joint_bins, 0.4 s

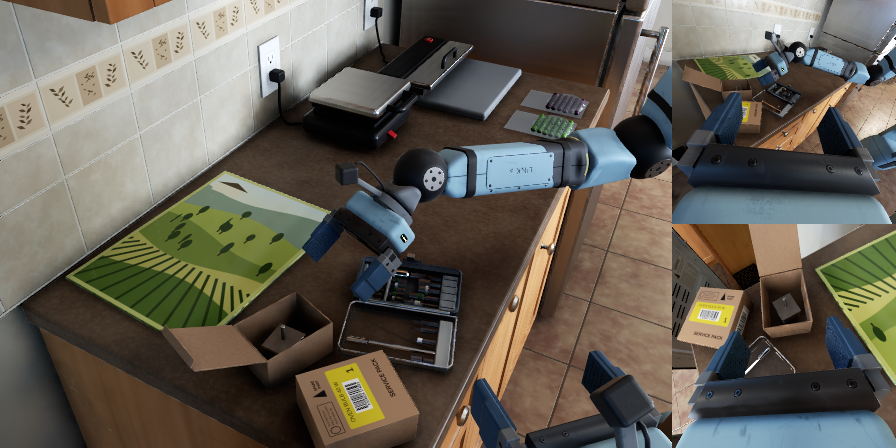R joints 12 17 -7 87 -140 43 -26, 687 -312 104, 78 33 -53, 39 -92 0, 94. L joints 24 7 -18 83 95 -74 107, 612 37 246, 0 -100 -7, -100 0 2, 94. Torso joints 551. Camera 865 305 661, -22 -77 -60, -96 27 0

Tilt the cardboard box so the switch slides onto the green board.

136 126 122 108 137 118 116 255 128 128 128 128 128 128 128 255 128
